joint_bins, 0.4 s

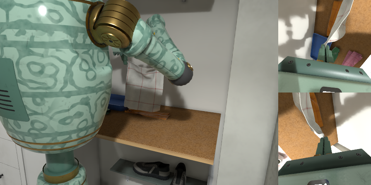R joints 56 21 -36 108 157 148 70, 524 -150 322, 47 5 -88, 88 8 47, 2. L joints 80 17 -70 102 99 -131 35, 506 49 322, 47 4 -88, -88 -8 -47, 2. Torso joints 458. Base. Camera -430 -580 440, 84 48 -25, 50 -86 1

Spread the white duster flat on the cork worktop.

112 115 142 117 113 116 115 8 116 130 132 122 109 138 110 7 128 128 128 128
